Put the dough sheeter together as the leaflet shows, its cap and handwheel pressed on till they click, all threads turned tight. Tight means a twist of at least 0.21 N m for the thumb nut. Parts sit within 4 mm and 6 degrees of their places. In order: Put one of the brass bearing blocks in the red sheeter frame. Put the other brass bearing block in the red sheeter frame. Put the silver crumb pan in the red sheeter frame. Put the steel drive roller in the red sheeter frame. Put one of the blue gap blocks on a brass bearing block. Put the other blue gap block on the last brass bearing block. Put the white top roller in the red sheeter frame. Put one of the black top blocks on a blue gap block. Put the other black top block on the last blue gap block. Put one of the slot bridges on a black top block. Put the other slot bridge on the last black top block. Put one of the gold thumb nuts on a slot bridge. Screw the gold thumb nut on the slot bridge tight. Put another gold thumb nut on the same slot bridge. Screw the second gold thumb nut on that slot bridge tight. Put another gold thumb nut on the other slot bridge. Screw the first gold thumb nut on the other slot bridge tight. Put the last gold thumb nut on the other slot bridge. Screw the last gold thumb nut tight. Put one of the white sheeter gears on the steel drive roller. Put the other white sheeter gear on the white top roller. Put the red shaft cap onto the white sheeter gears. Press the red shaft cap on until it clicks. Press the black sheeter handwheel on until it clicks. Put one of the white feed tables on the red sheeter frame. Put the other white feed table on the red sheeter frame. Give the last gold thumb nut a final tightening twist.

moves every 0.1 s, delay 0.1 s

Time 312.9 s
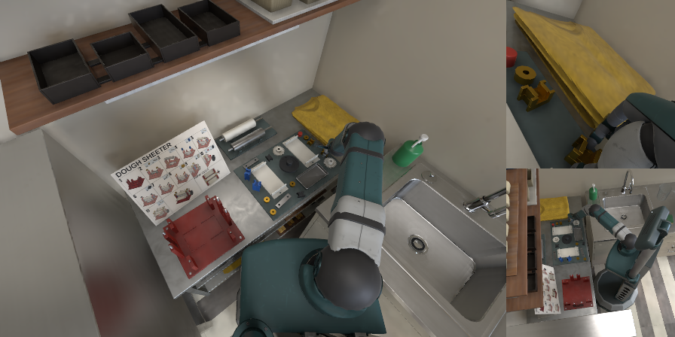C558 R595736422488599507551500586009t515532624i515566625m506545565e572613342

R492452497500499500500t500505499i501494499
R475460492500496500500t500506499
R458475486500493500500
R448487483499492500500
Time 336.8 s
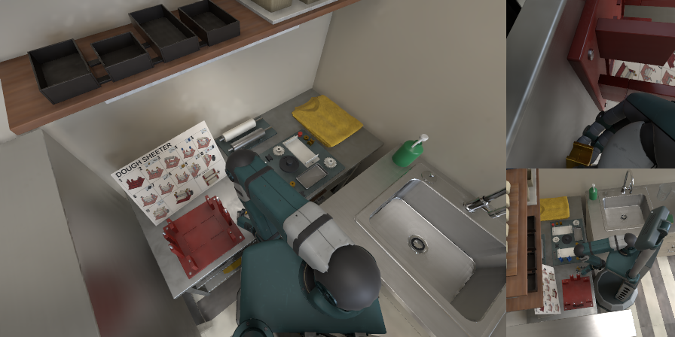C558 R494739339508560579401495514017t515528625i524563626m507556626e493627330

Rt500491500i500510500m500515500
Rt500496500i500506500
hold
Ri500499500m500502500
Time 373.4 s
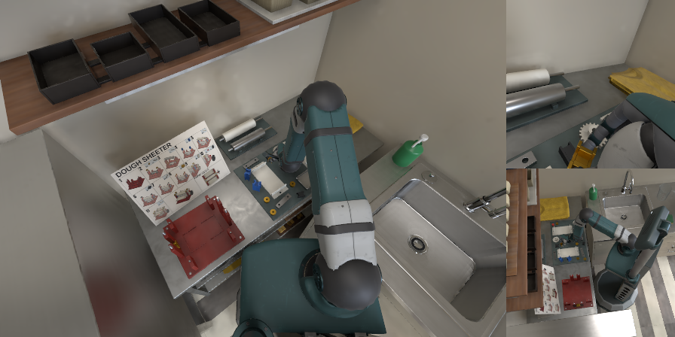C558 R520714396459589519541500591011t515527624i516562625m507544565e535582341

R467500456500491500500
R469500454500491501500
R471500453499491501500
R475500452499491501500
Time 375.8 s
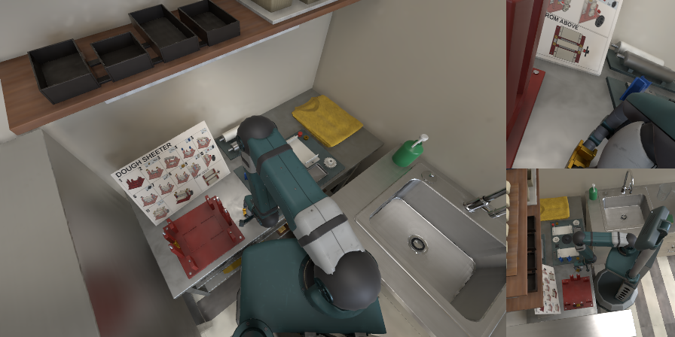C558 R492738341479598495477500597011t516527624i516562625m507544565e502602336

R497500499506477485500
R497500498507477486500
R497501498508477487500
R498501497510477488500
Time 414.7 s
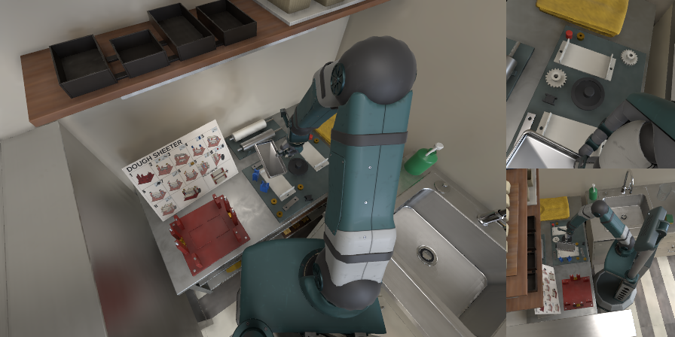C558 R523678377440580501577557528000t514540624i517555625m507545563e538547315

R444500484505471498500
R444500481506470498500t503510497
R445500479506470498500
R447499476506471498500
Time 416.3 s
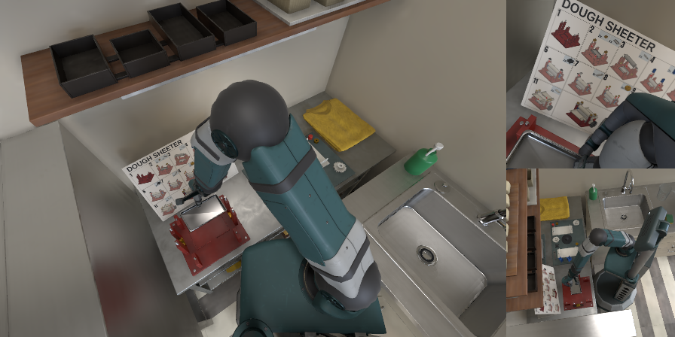C558 R448690329492595469455524586000t515540624i517554625m507545563e497553300

R498556497t504511496
R500554499
R500548500
R501529500
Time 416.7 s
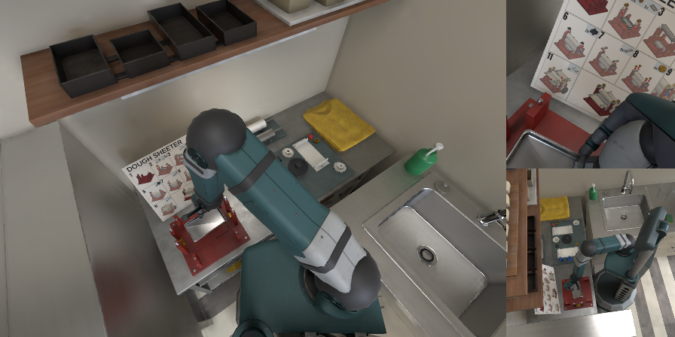C558 R447714327493595469452524585000t515540624i517554625m507545563e484572307

hold
hold
R501499500500500500500
R500501500
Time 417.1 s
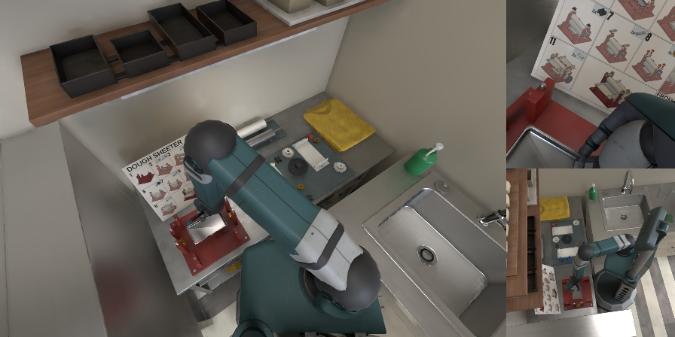C558 R447721327492595469453524585000t516540624i517554625m507545563e482579309

R498508500499501500500
R497515500498502499500
R497519500498502499500
R497519500498502499500
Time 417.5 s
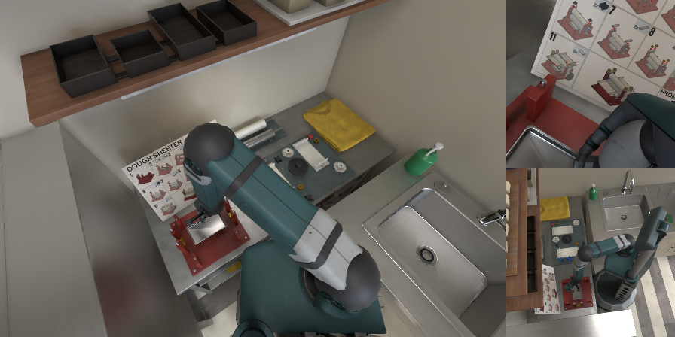C558 R446725327493594468454525585000t516540624i517554625m507545563e480582310

R498515500
R500511499
R501507499
R501505499
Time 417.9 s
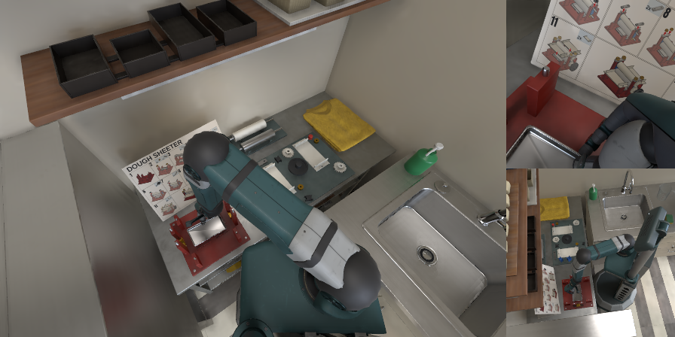C558 R445732326493594466456527585000t516540624i517554625m507545563e478589311

R501503498t502510497
R502502497
R502503498
R501504500
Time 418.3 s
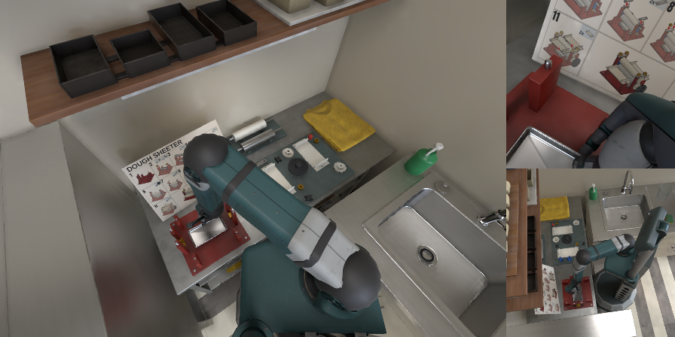C558 R446734326493594466455527585000t516540624i517554625m507545563e478590311

R501504501
R501503501
R502503501
R503502502
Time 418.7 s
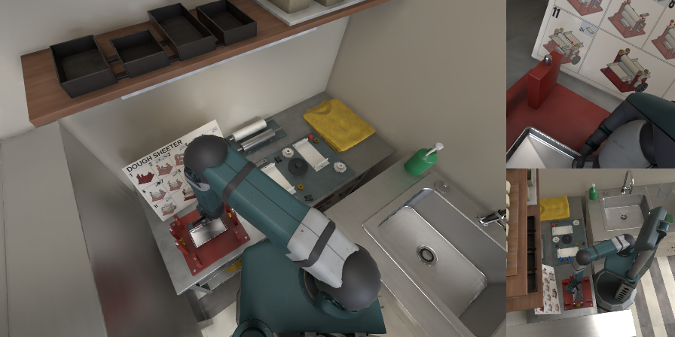C558 R446735326493594467455527585000t517540624i517553625m507545563e478592312

R503502502500501500500
hold
hold
Rt500511496
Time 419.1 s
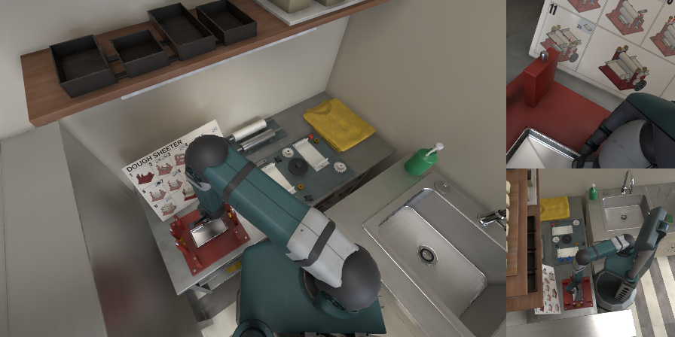C558 R447736327492594467456527586000t517540624i517553624m507545563e478592312

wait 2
Rt500506498i500495498
Rt501500500i500499500
Rt500498500i500502500
Rt500496500i500504500
Rt499493500i499507500m500500502
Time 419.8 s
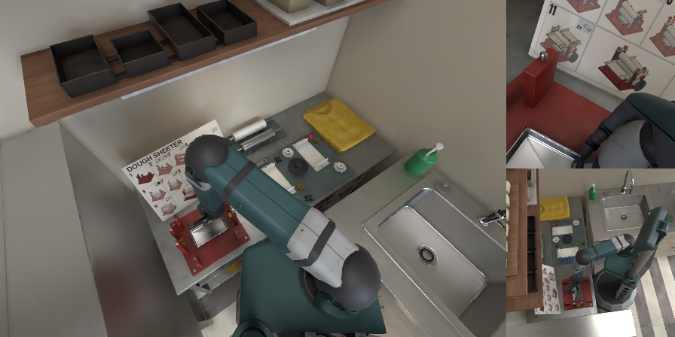C558 R447736327492594467456527586000t516537625i517555625m507545563e478592312

Ri499508501m500497504
Ri499504501m500500505
Rm500500504
R500496501m500500502
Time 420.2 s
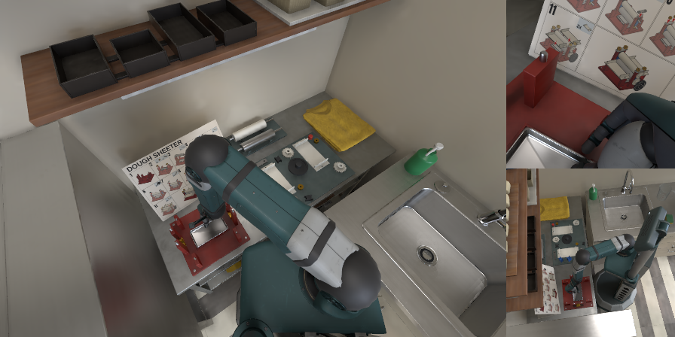C558 R447736327492594467456527586007t515531625i516562625m507544567e478592312

R501489504i499500500m500501504
R502480507500502500500
R503470510500503500500m499501503
R503464512500503500500m499500502
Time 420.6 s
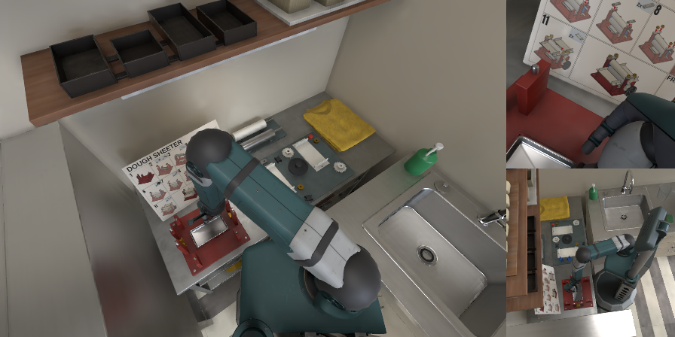C558 R447729329492594467458527587007t515531625i515562626m507545571e480588312

R503463513500503500500
R503471511m500500501
R502486505m500499501
hold
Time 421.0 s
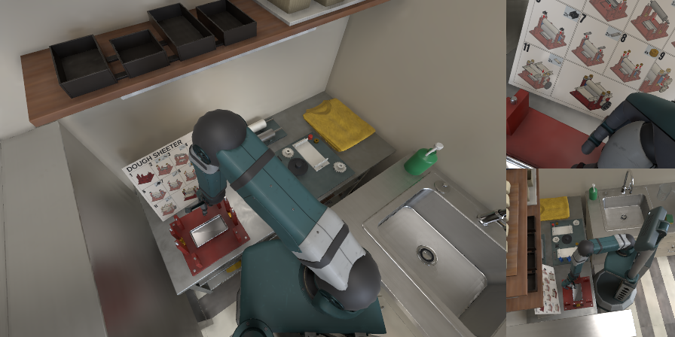C558 R448716334490594467461526588007t515531625i515562626m506544573e486575311

Rm500499501
Rm500500501
Rt500499500i500503500m500500501
Rt499490502i500513502m500501512
Rt499475502i500526502m499510532
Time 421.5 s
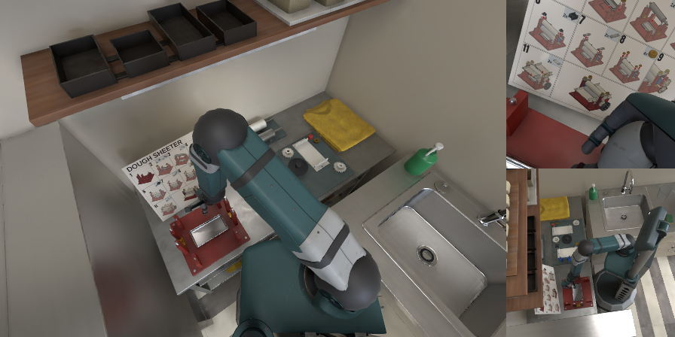C558 R449715334491594467461527588007t515531625i515563626m506543574e486574311

Rt500464499i503534499m497538546
Rt501468497i503528497m498559536
Rt501480496i503518496m499550516
Ri504508498m500525501
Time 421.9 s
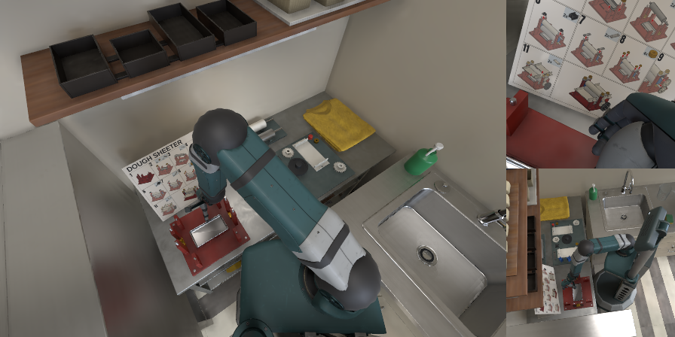C558 R449715334491594467461527588077t515496625i517598626m504579624e486574311

Rm501509499
hold
hold
Rm500501500
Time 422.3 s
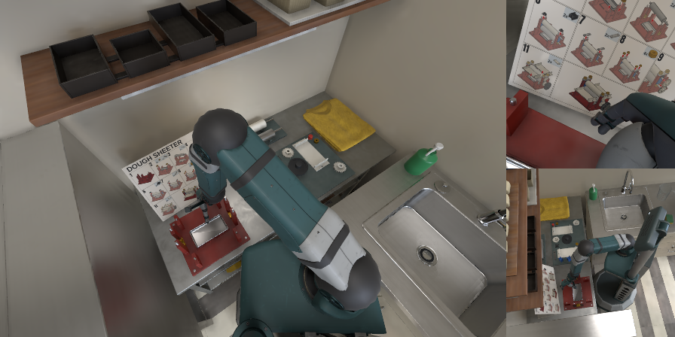C558 R449715334491594467461527588096t515488623i521606624m504606625e486574311

R500487501i500499500
R501465502500500500500
R508457511502499499500t500504501i500497501m500496500
R517465525505497499500
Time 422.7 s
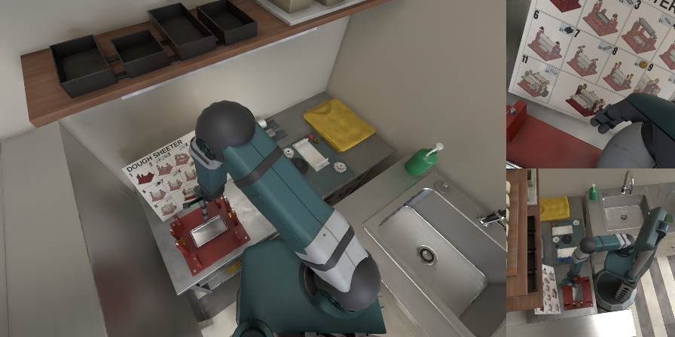C558 R449706335491594468460526588096t515488623i521605624m504606625e489568309

R524479538507496498500t500507501i500494501m500495500
R527491545508496497500t500504501m499500500
R527498547509495497500t500506501i500496501m500499500
R526500548509495497500t499505500i500496500m500495500
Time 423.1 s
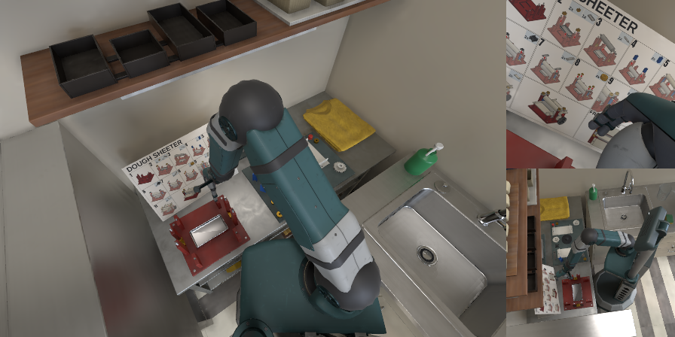C558 R459698351495597478456518588091t516495624i521599626m504602625e499561312

R526500549509496496500i500496500m500489500
R525500551508497496500t500503499m500495500
R524500551508497496500t500504500i500497500m500495500
R524500551508497495500t500505500i500496500m500495500
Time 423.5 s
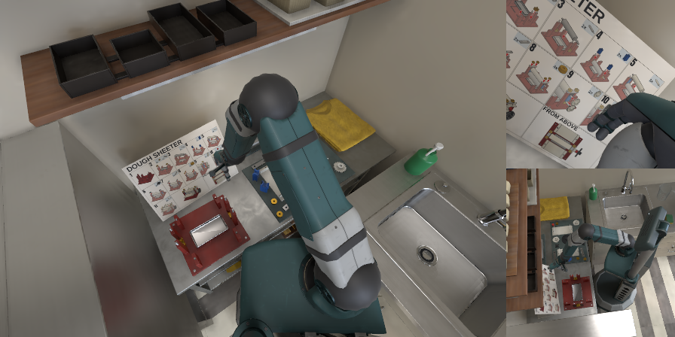C558 R469698373502599490452510587079t515500624i521594626m504594625e506564320

R524500551507497495500t500506500
R524500550507497495500i500497500m500495500
R525500550507498495500t500504500i500496500m500496500
R525500549506498495500
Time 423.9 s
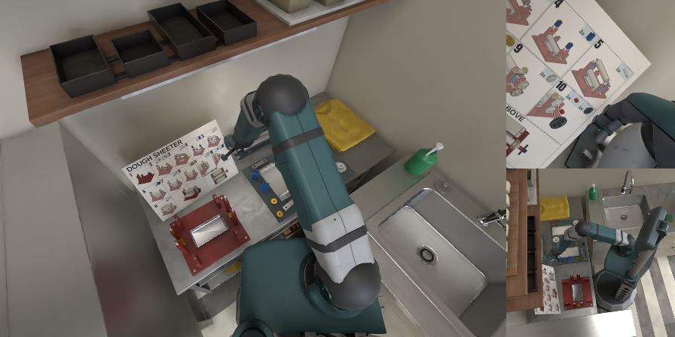C558 R480698396510600501448505585068t515506624i521590626m504588625e512570328

R525500549505498495500t500502500i500497500m500498500
R525500550506498495500i500501500m500499500
R525501550506498495500t500506500i500498500m500498500
R525503548505498495500t500502500i500500499m500499500
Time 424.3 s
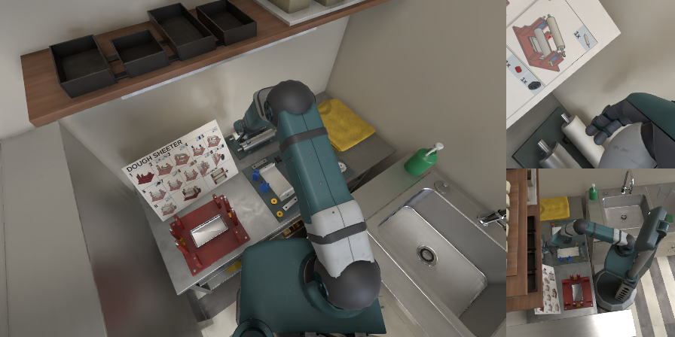C558 R490699418517598509446502584063t515509624i521588626m504585625e518578335

R524511546505498495500t500505500i500497500m500498500
R522522542505498496500t500501500i500499500m500499500
R516535530503498497500t500499500i500497500
R508546514502499498500
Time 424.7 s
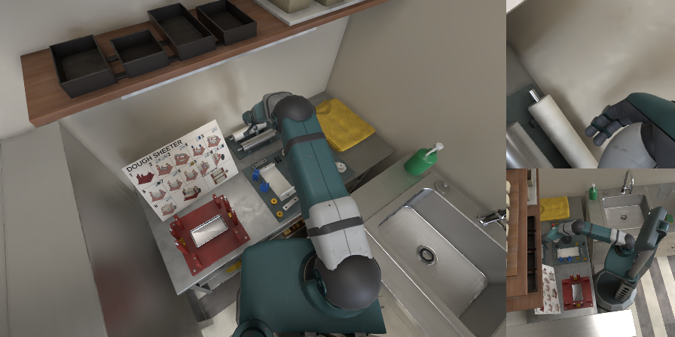C558 R500705437523596515444501583057t515513624i521585625m504584625e523593342

R502541503t500498500
R500521499
R499505499
hold
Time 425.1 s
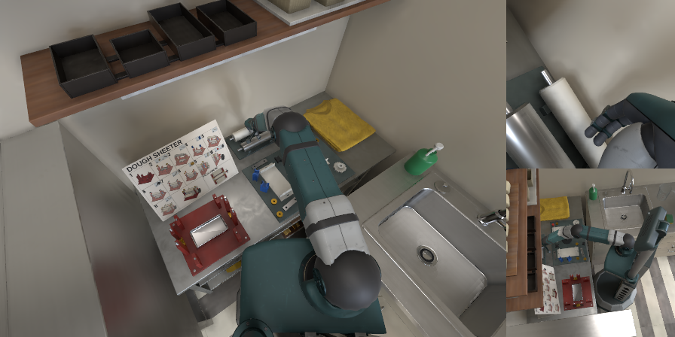C558 R502718439524596516443501582058t515511624i521583625m504584625e524608345

hold
hold
R504513501500501500500
R509526502500502501500
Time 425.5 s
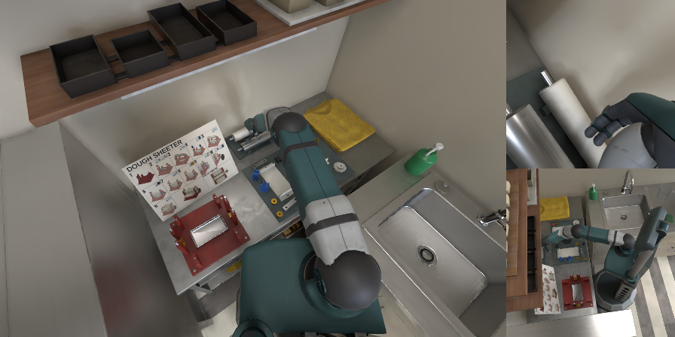C558 R501719439524596516443500582058t515511624i521583625m504584625e523608345

R510530502500503501500
R509526502500502501500
R507519501
R504512501500501500500
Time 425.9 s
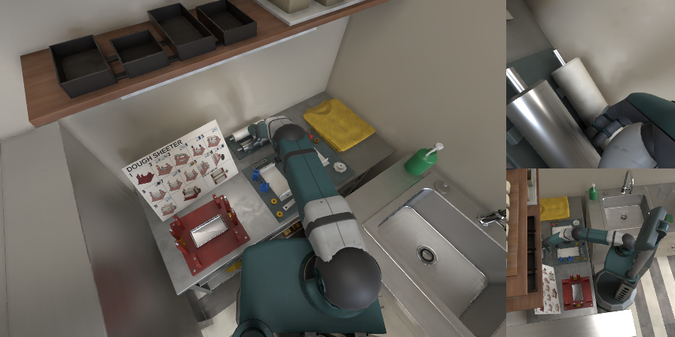C558 R505731440524596515446500584058t515511624i521583625m504584625e525619345

R501506501
hold
hold
R500499500t500505500i500495500m500495500
hold
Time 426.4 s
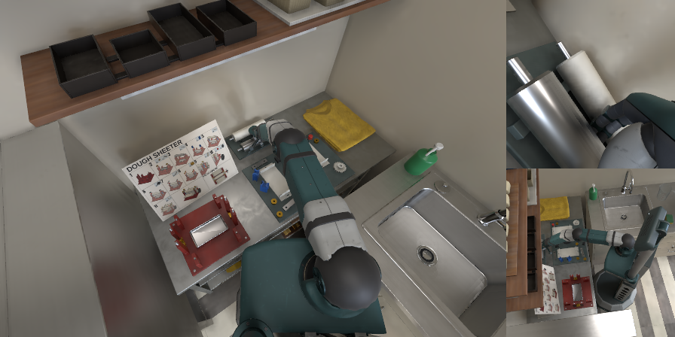C558 R506733440524596515446500584058t515511624i521583625m504584625e526623345

Rt500505500i500495500m500495500
Rt500504500i500495500m500495500
Rt500504500i500495500m500499500
Rt500505499m500498499
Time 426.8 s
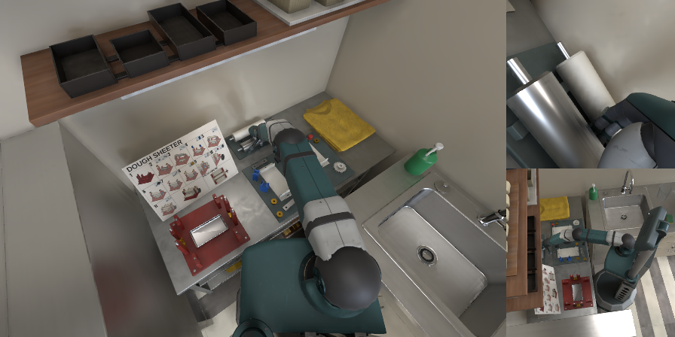C558 R506733440524596515446500584047t515516624i521577625m504579626e526623345

Rt501520496i500488498m500493498
Rt503533491i499478495m500487497
Rt503537488i499475493m500486496
Rt503538488i499474493m500484496
hold
hold
Rt504538487
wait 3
R501498500
hold
hold
R501491500
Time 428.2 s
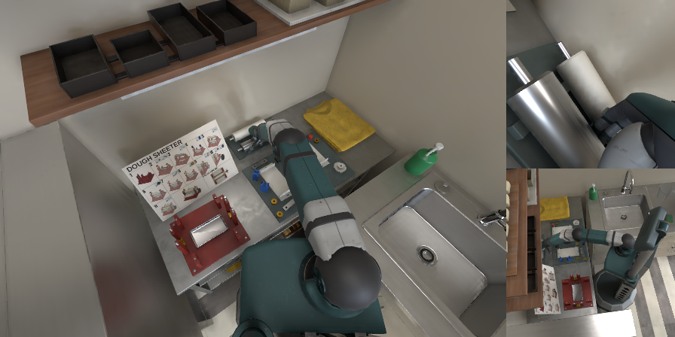C558 R506733440524596515446500584043t515519624i521576625m504577625e526623345

R500481500
R500463500
R499444500
R500438500
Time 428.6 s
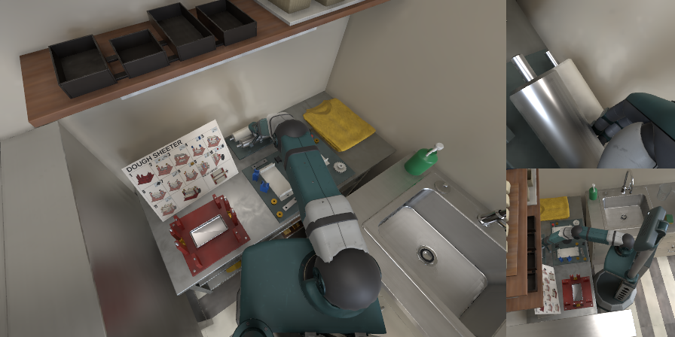C558 R506723440524596515446500584043t517518624i520576625m504577625e526615345

R500439499
R497442496498500500500
R491444491496500500500
R481454480493499500500t501538487m501486496
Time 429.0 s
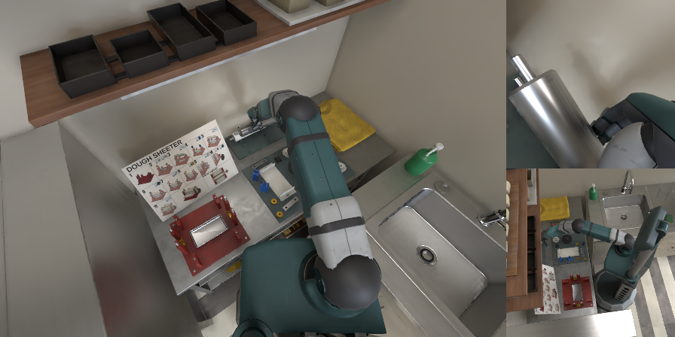C558 R505699439524596513446501584043t517518624i520576625m504577625e526594343

R473465471490498500500
R467478465488498500500
R464488463486498499500
R463495461486498499500
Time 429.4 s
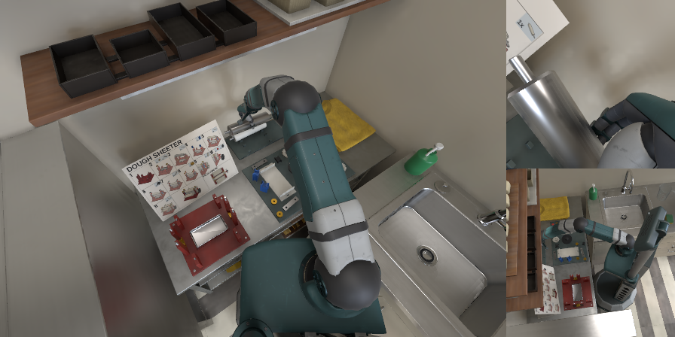C558 R493687425524597499444514582043t516518624i521576625m504577625e522580337

R462496461486498498500
R464497459486498497500
R465498458487498497500
R467498456487498496500
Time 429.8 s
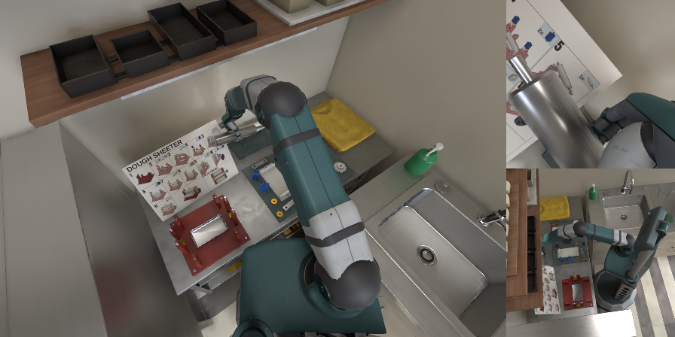C558 R478687408527594480442532575043t516519624i521576625m504577626e514577333

R469498454486499495500
R471498453486499494500
R474498453487498493500
R476498452487498492500
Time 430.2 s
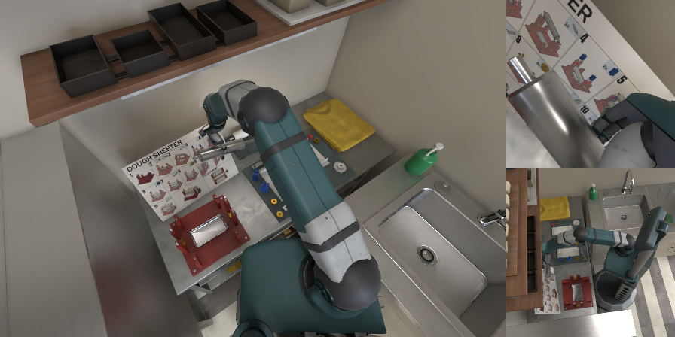C558 R465687387535586463444551565043t515519624i521576625m504577626e505577328

R478499450487499492500
R480500449488499491500
R483500448488498490500
R486500448488498488500
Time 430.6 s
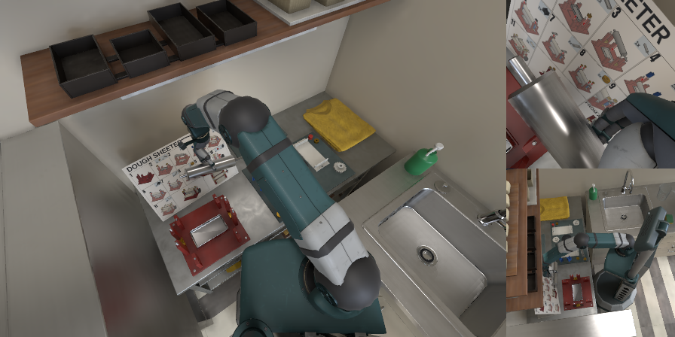C558 R456687365546573449450569553043t515519624i521576625m504578626e496578323

R489500448488498487500
R492500448489498487500
R495500447491498486500
R497501446491498485500
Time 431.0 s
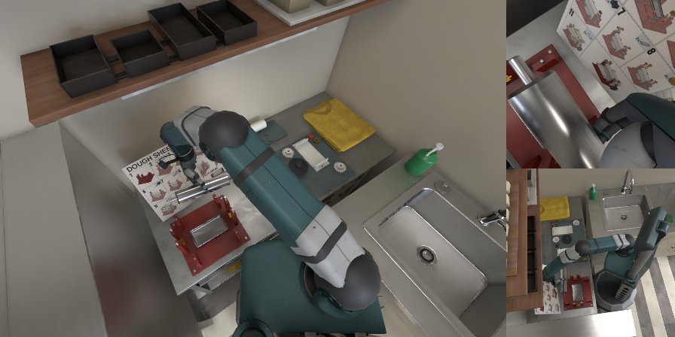C558 R452687341560553440463584539043t515520624i521577625m504578626e487580316

R498504448492497485500
R499513459494497488500
R500521472496498491500
R501515486498499495500
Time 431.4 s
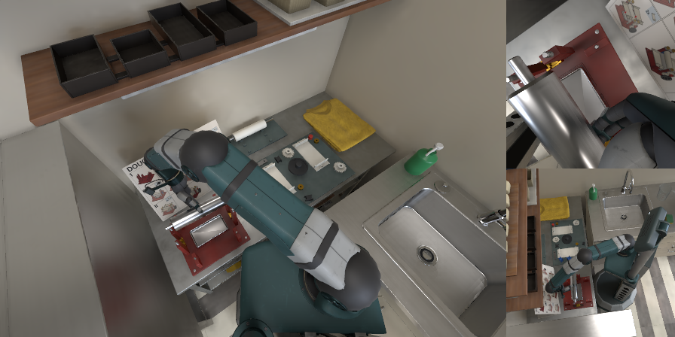C558 R451691321571534439480594529043t515520624i521577626m504578626e479586309

R502505496t503536488i500473492m501483495
hold
hold
R500509501496499496500
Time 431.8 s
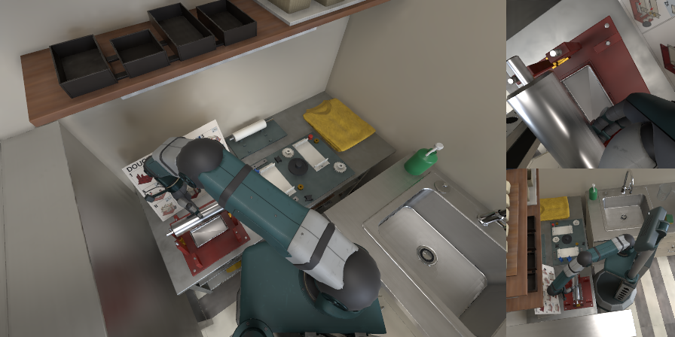C558 R451694319572532439482594528043t515520624i522577626m505579626e476590308

R500519500493498493500
R501525500
R501525500
R502526499500500500500
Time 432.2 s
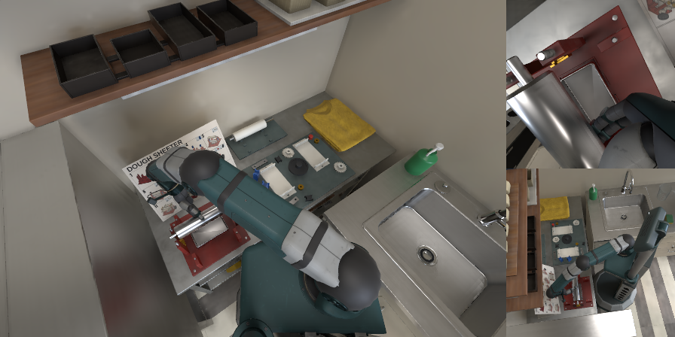C558 R452702319575523438488597521043t514520624i522577625m505579626e474601309

R501526499
R500526500
R500524500
R501515499
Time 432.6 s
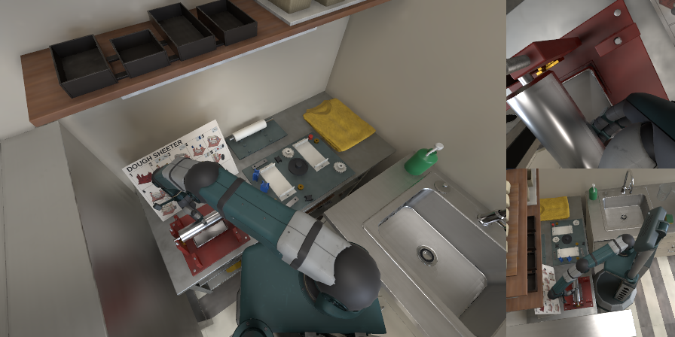C558 R452714319576523438488597521043t514520624i522577625m505579626e473613310

hold
R500498500
Rt505535488m499482495
R500497500
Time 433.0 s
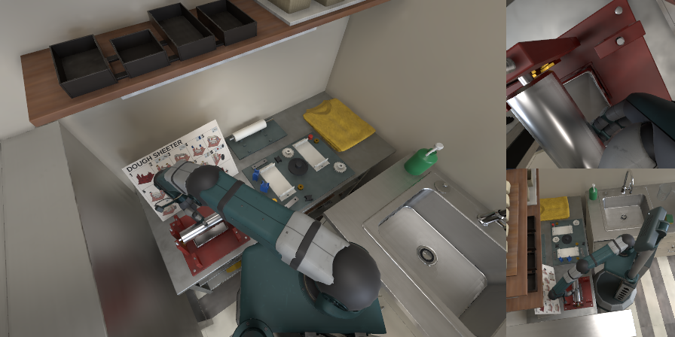C558 R452717319575523439488597521043t514520624i522577625m505579626e473617310

R500490500
R500480500
R500464501
R500450501501499502500
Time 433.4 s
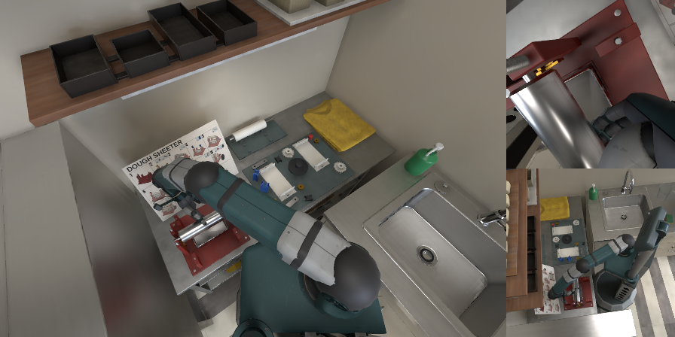C558 R452712319575523439488597522043t516520624i522577625m504579626e473613310

R496446502504496510500
R491451503508493518500
R488463504510491524500
R488475504512489526500
